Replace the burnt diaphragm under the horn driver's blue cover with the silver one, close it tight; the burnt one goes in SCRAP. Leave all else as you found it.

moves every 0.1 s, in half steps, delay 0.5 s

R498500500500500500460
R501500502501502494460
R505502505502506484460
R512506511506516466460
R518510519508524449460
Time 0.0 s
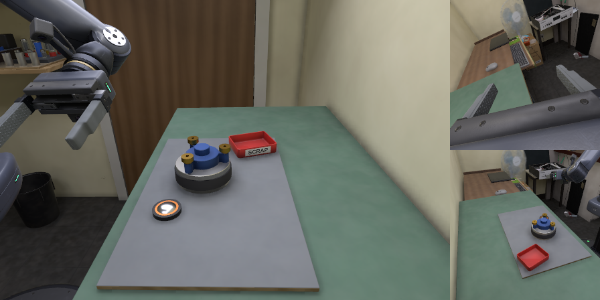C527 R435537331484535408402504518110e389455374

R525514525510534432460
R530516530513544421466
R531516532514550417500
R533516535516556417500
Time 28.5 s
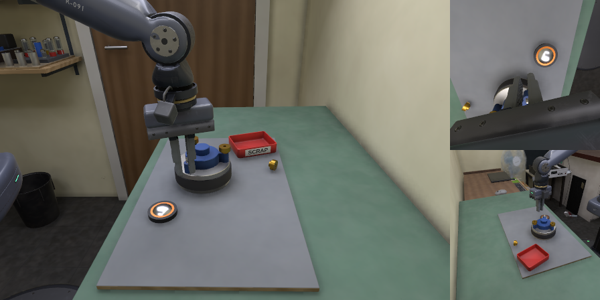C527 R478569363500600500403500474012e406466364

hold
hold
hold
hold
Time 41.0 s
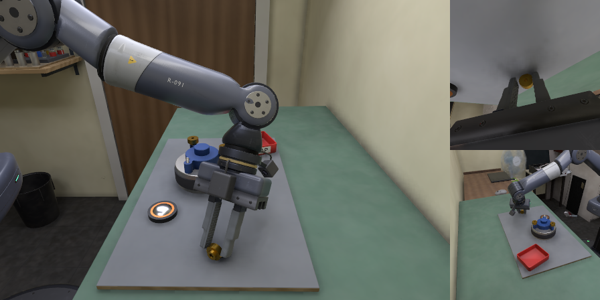C527 R492586331471584454585500447024e433500362

R498490500502500499500
R498490500510500494500
R500492500517500490500
R500492500522500485500
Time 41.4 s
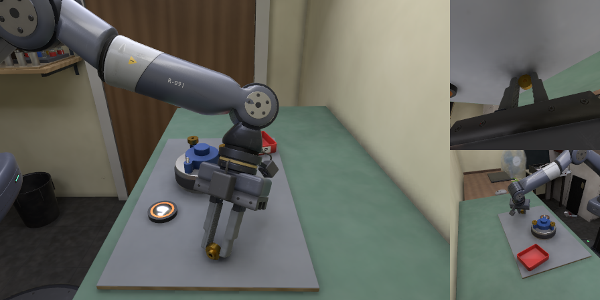C527 R492586331471584454585500447023e433500362

R500492500527500482500
R498492500534500479500
R498494500537500476500
R500496500539500474500
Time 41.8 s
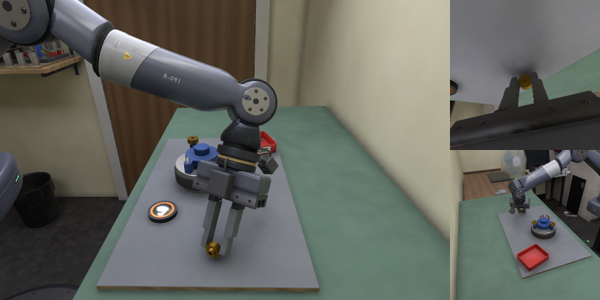C527 R492585331474588459585500447023e431496360

R500496502543498473500
R498496501543498473500
R498494500543500473500
R498496500546500472500
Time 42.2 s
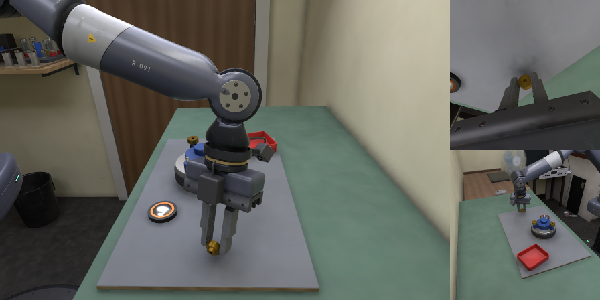C527 R492584331486597478585500447023e427489355

R498496500546500472500
R498498500544500471500
R500500500541500473500
R500500500541500475500
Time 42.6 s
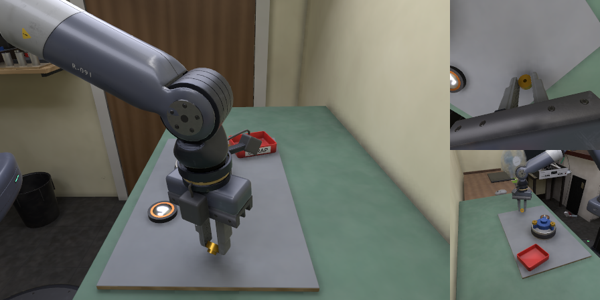C527 R492584331506599510585500447023e420482347

R498498500539500476500
R498500501536500478500
R498500501532500479500
R498500500525498483500
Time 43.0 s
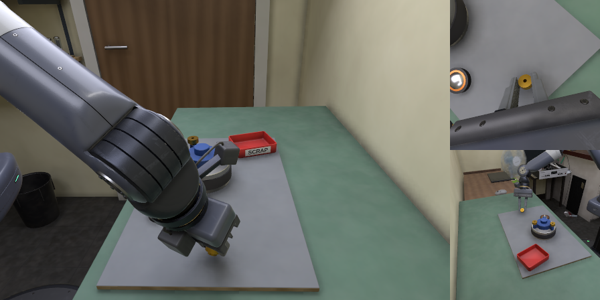C527 R492583331526587542585500447023e415481336

R498504500520500486500
R500506502512500493500
R498508501
R498506501
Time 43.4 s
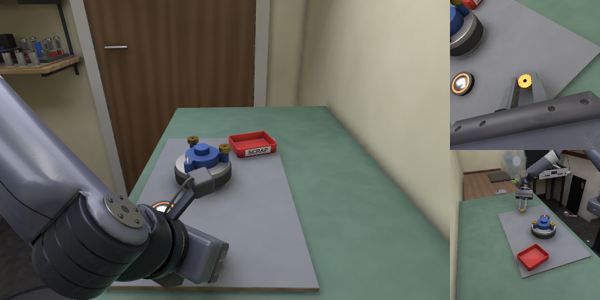C527 R492584331540566564585500447023e415487327

R498506500
hold
hold
R500500500
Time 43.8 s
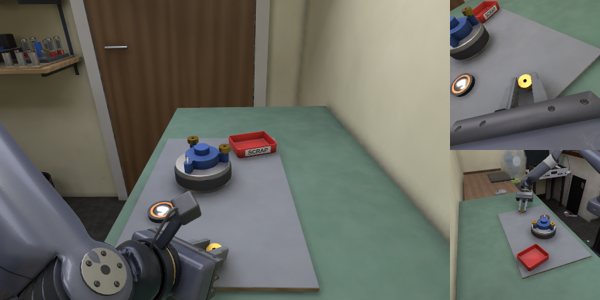C527 R492585331544554571585500447023e416493322

R500500502498500500514
hold
R498498501
hold
R498498500
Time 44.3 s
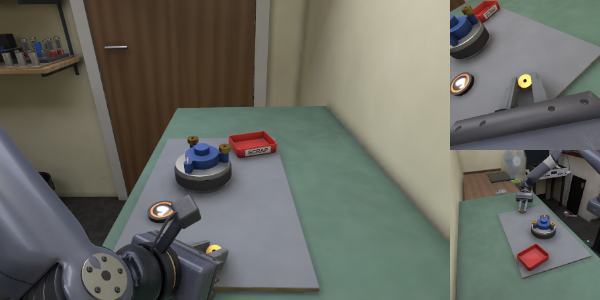C527 R492585331544554572585500447023e416494321

hold
hold
hold
hold
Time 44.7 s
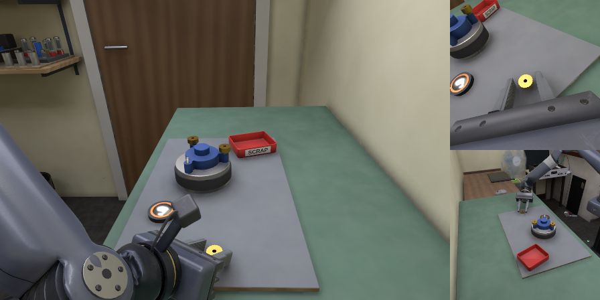C527 R492586331545554571585500447037e416493322

R500498502
hold
R500498502
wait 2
R498492501
R498482501500500502500
R497468503498502508500
R495458511496502516500
R491452527494502525500
R487454544490502535500
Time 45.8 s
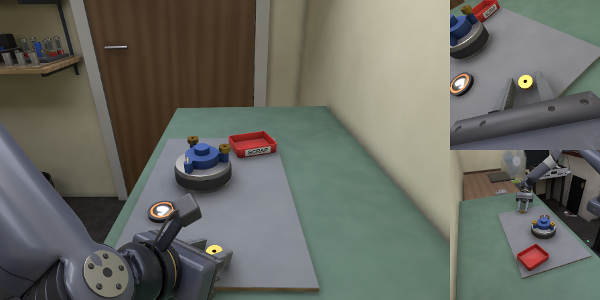C527 R492585331545554571585500447037e416493322

R482464566486504540500
R480474582485504544500
R478480589481506543500
R478482591478506540500
